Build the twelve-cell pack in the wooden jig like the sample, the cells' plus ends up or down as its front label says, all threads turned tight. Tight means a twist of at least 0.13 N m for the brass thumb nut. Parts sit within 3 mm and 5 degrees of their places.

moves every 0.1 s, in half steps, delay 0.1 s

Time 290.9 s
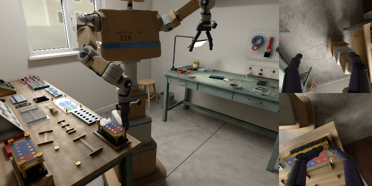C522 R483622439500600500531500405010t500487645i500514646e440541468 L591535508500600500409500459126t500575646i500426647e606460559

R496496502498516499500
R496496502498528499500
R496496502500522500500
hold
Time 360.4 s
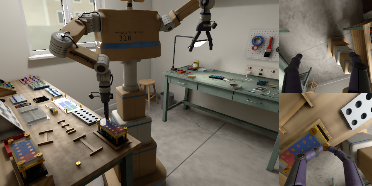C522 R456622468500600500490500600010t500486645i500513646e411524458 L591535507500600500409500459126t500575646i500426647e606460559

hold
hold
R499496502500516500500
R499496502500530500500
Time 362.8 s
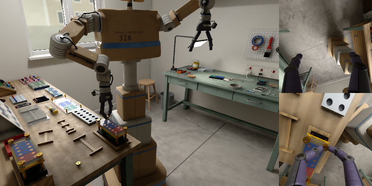C522 R456622468501600500544500590009t500487645i500513646e410526459 L591535507500600500409500459126t500575646i500426647e606460559

Rt500521489i500471483
Rt500520490i500472484
R494498506t500519490i500473485
Rt500515493i500480490
Rt500505498i500493497
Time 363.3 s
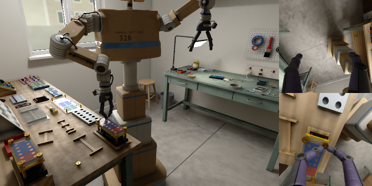C522 R456622468501600500550500587007t500487645i500511645e410526459 L591535507500600500409500459126t500575646i500426647e606460559

Rt500499500i500501500
R494498506499496502500t500497500i500503500
R494498506499494502500t500496500i500504500
R495498504500484500500t500494500i500507500
R499498502500474500500t500493500i500508501
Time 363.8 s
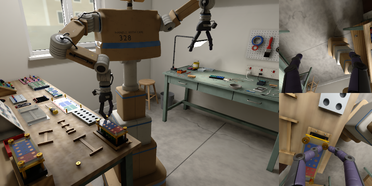C522 R456622468500600499547501588015t500482645i500515645e410526459 L591535507500600500409500459126t500575646i500426647e606460559

R500498500500468500500t500496500i500506501
R499498502500468500500t500499501i500503501
R499498502500482500500
R499498502500494500500
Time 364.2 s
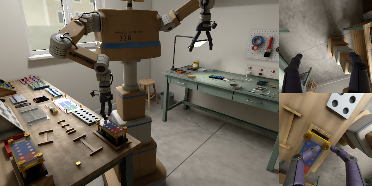C522 R456622468500600500527500596026t500478646i500521646e410525458 L591535507500600500409500459126t500575646i500426647e606460558

hold
hold
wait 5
R495498504
R492498505
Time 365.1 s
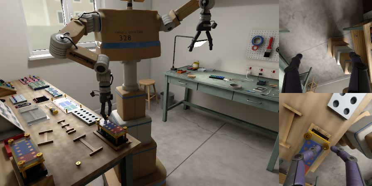C522 R456622468500600500526500597026t500478646i500521647e410525458 L591535507500600500409500459126t500575646i500426647e606460558

hold
R496498502
hold
hold
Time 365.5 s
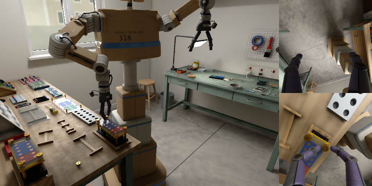C522 R454622469500600500526500597026t500478646i500521647e409525459 L590535507500600500409500459126t500575646i500426647e606460558

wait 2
Rt500506500i500495500
hold
Rt500506500i500495500
Rt500505500i500495500
R501496503t500503499i500497499
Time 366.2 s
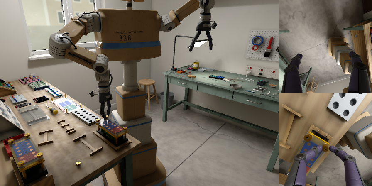C522 R455622469500600500526500597017t500484646i500517647e409525459 L590535507500600500409500459126t500575646i500426647e606460558

R501496503500498500500t500511495i500486494
Rt500519490i500474486
R499498502500502500500t500522489i500471484
Rt500522488i500469483
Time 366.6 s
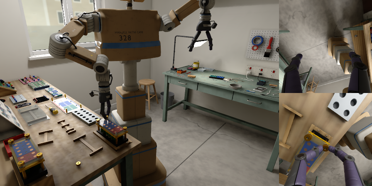C522 R455622469500600500525500597011t500486646i500514646e410525459 L590535507500600500409500459126t500575646i500426647e606460558

R501496503500504500500t500523488i500469483
R501496503500516500500
R501496503500526500500
R499496502500520500500
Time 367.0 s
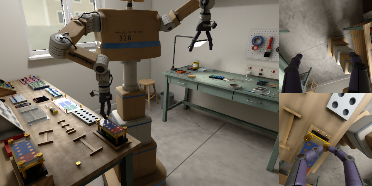C522 R455622469500600500531500595010t500487645i500514645e410526459 L590535507500600500409500459126t500575646i500426647e606460559

hold
hold
hold
hold
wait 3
